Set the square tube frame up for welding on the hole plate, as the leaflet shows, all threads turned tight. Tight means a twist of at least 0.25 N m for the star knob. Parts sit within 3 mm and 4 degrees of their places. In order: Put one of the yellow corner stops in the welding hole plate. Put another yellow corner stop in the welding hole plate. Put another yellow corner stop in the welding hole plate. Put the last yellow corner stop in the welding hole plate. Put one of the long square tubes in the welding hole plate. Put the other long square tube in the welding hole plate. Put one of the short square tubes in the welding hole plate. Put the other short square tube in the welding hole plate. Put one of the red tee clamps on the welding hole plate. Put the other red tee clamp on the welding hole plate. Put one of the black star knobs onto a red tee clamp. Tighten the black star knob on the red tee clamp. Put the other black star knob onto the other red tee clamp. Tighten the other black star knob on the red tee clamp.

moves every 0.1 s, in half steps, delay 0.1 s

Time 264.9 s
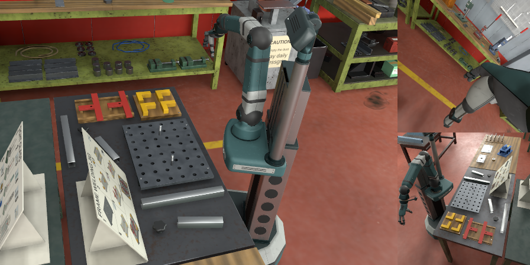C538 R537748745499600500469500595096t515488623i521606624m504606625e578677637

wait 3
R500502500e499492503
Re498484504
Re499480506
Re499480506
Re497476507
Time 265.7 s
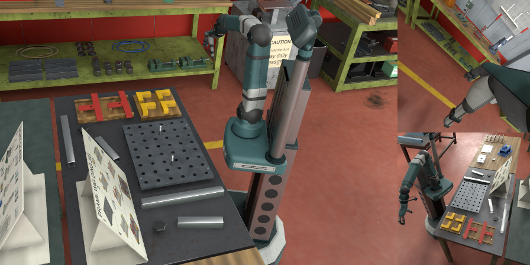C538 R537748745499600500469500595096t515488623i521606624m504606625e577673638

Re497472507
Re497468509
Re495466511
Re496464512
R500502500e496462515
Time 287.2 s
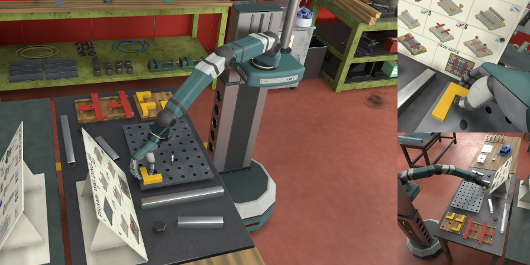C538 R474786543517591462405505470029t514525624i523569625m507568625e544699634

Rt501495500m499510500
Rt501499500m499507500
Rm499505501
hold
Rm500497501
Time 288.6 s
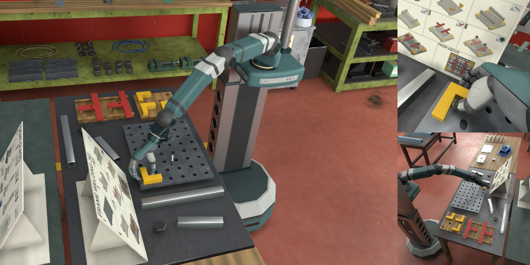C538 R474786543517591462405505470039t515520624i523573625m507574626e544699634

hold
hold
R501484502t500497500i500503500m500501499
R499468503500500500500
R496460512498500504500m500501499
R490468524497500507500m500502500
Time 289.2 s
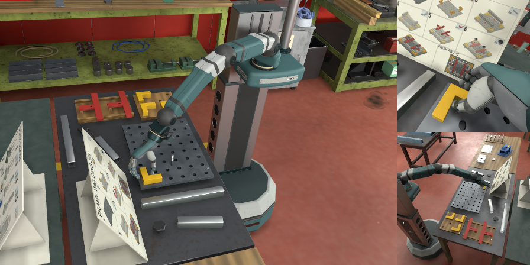C538 R474782544517591462405505470042t515518624i524576625m506574625e545694635

R482480541497500509500
R474492561496500515500m500501501
R468496588493502525500
R462496611492502530500
R462498625494504533500
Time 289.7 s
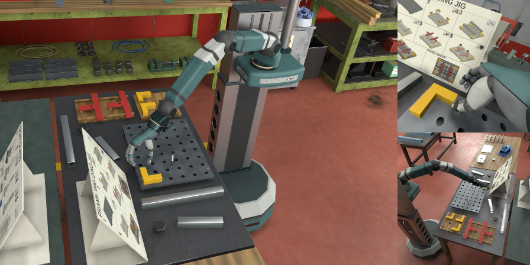C538 R467778560503590457405489470044t515517624i524576625m506576625e542680643

R463498630495504535500
R468498634499506534500
R474498632506506530500
R478498634511508524500
R482498633517508515500
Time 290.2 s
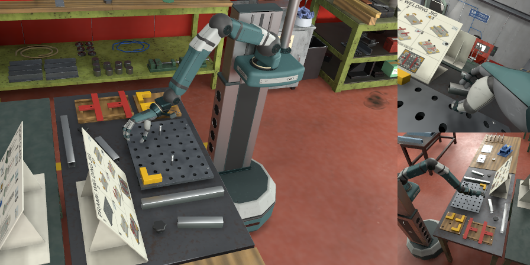C538 R458777594474587458411461474044t515517624i524576625m506576625e537671656

R488498634522508507500
R492496634527508501500
R495496634532506490500
R500496634536506478500
R507494634536504471500
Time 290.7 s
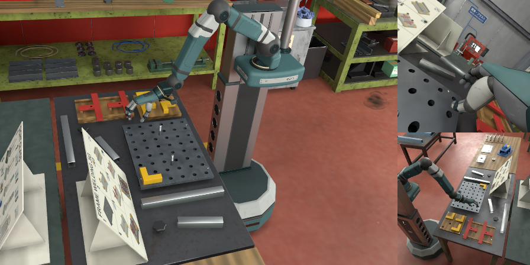C538 R456777629471594480410466472044t515517624i524576625m506576625e537660671

R512494627535502469500
R514494609528500471500
R513496586522500475500
R510498556514500481500
R504500534508500487500
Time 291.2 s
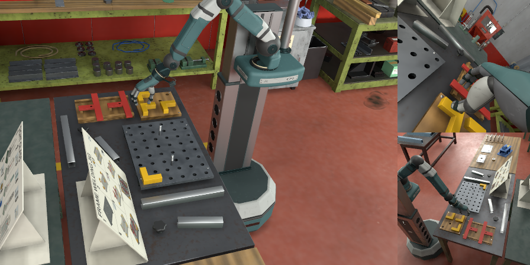C538 R461776657494600504405496468044t515517624i524576625m506576625e539652681

R501500516
hold
hold
hold
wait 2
R499514503
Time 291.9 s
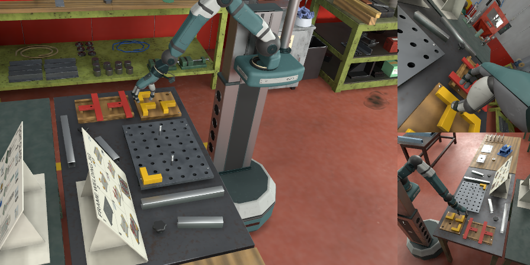C538 R461776660498600506405500468044t515517624i524576625m506576625e539652682

R499530503
R499544503
R499550503
R499546503
R501536502
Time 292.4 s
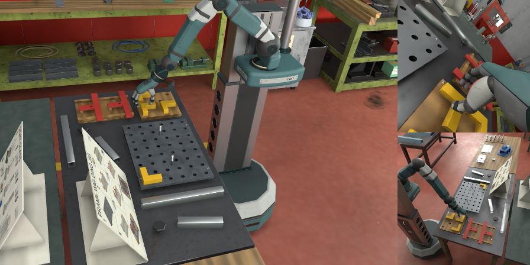C538 R461785661498600507405500468044t515517624i524576625m506576625e534659681

R499524503
R499516503
R499508503500500500500
hold
hold
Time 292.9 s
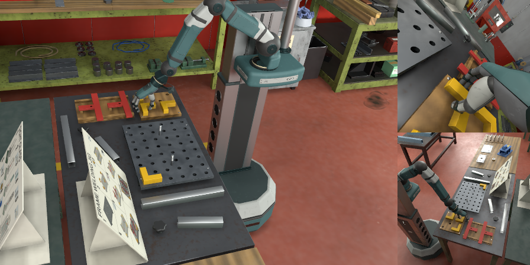C538 R461790662498600507405500468044t515517624i524576625m506576625e532662681

hold
Rt500506500i500496500m500495500
R502498499
Ri500496500m500495500
Rt500505500i500496500m500495500
Rt500504500i500496500m500495500
Rt500504500i500496500m500495500
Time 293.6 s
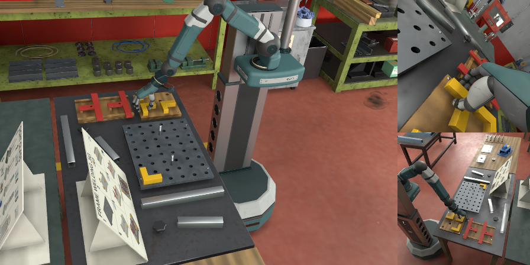C538 R461790661498600507405500468032t515524625i523571625m506569626e532661681

Rt500505500i500496500m500494500
Rt500505500i500496500m500495500
Rt500505500i500496501m500499500
Rt500500499i500496500
Ri500498500m500500499
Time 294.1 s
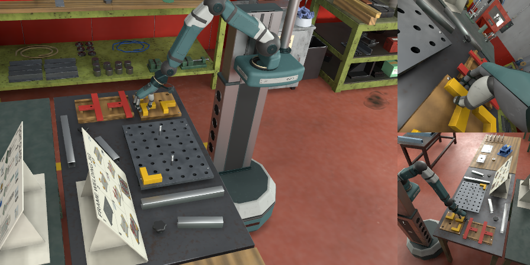C538 R461790661498600507405500468022t515529625i524566626m506565626e532661681

Rt501511497i500495498m500492497
Rt502522493i499491496m500488495
Rt503530489i498487495m499484494
Ri498487496
Rt503527490
R500498500
R500488500
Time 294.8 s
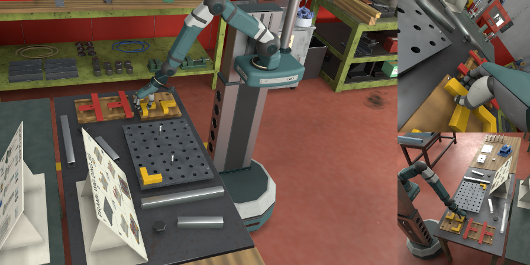C538 R461790661498600507405500468018t515531624i524564625m506564626e532661681

R500476500
R497462499
R492456496
R481460486500498500500
R466468475501496502500
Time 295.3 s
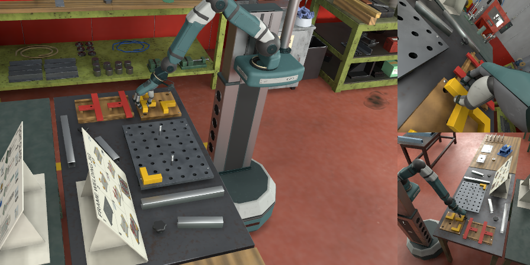C538 R460783661498600507405500468018t516530624i524563625m506563626e535657681

R446470460503492501500
R433472449503490501500
R435476448503490501500t502529489m500487494
R448482456503492501500
R466484468501494502500
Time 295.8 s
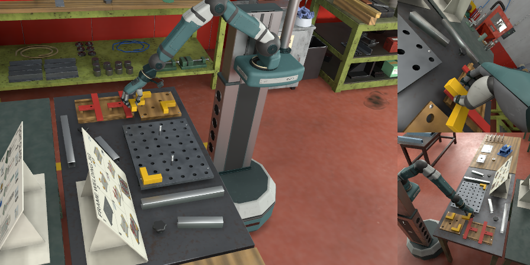C538 R446777649497600508408501461018t516530624i524564625m506563626e532663677

R479488480
hold
hold
hold
R500494500
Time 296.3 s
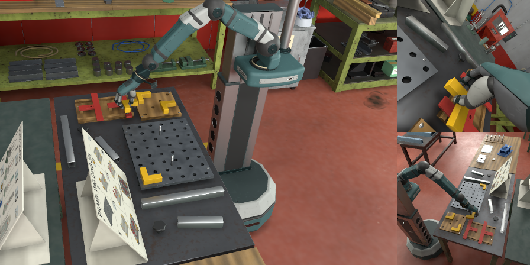C538 R442776646496600508409500459018t516530624i524563625m507563626e531665676

hold
B503500499
B512500494
B525500488
B537499483
B548499478
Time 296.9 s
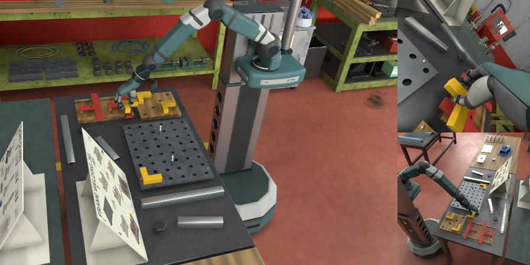C538 R442776643496600508408500461018t516530624i524563625m507563626e533665669

R501496504 B557499475
B562499472
B565498470
B565498469
B562498472
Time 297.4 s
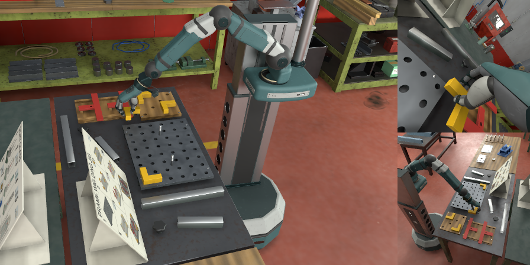C538 R446776629497600509404500471018t516530624i524563625m507563626e539665645

B556499475
B548499479
B537499483
R501496502 B524500489
B511500496
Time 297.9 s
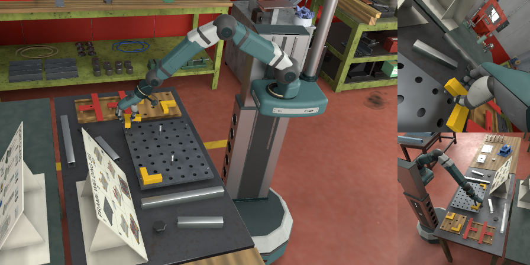C538 R447776617498600509402500479018t516530624i524563625m507563626e541665628

hold
hold
hold
hold
R500494500t501529489
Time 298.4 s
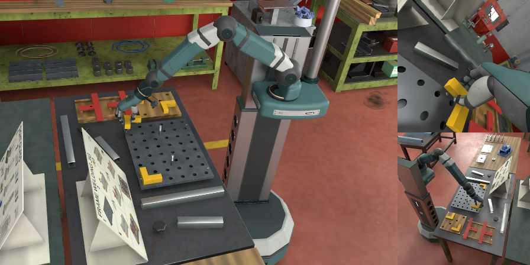C538 R447776616498600509402500479018t516530624i524563625m507563626e541665627

hold
hold
hold
R504502499503496498500
R508510497508490497500
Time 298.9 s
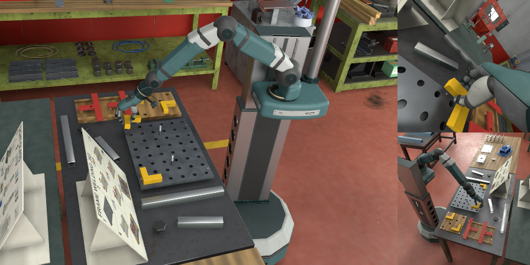C538 R447776616498600510402500478018t516530625i524563625m507563626e541665627

R511516495509486496500
R512518497509486496500
R511514498508488497500
R507506500506492498500
R504500499
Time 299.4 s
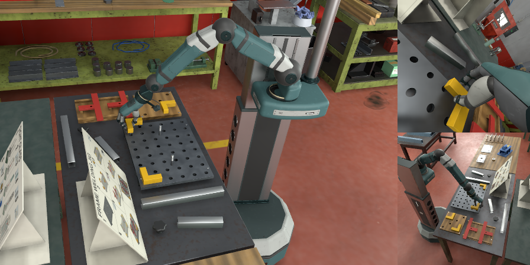C538 R450781616499599517405505468018t516530625i524563625m507563626e540667626

hold
hold
hold
R498502501501500497500
R499512503501502497500
R499516503
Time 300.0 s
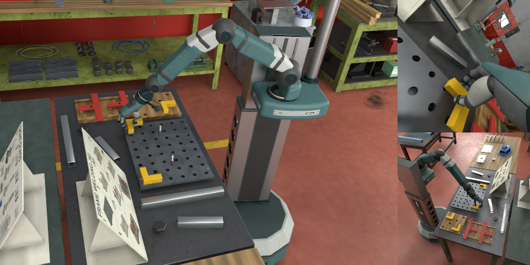C538 R450782615500599517406506468018t516530625i524563625m507563626e539668626

R501514502
R500512500
R500512500
hold
hold
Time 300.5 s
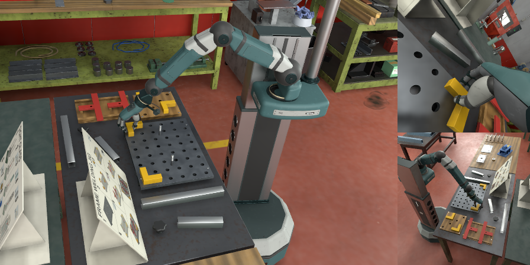C538 R450786615500599517405506468018t515530625i524563625m507563626e538670626

hold
R499506503500500500500t501515495i499494498m499493497
Rt500501500i500500501m500499500
Rt500498500i500502500m500502500
Rt500496500i500504500m500504500
R501504502t500490499i500511499m500511499
Ri500513500m500510500
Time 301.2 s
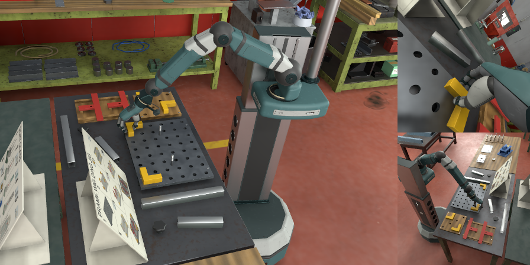C538 R450786616500599517405506468025t515526625i524565625m507566626e538670626

Rt500494500i500513500m500506500
Rt500499500i500510500
R500500500t500501500i500499500
Ri500495501
Rt500501500
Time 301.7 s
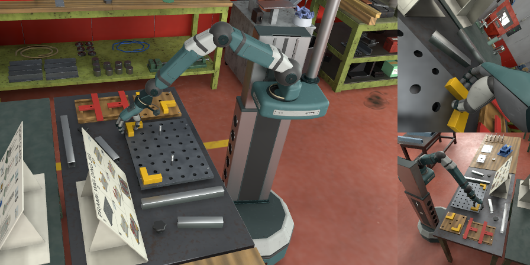C538 R450787616500599517405506468042t515519624i524578625m507574625e538671626

hold
hold
R500484500t500497500i500502500m500503500
R503466501
R511460502499500503500
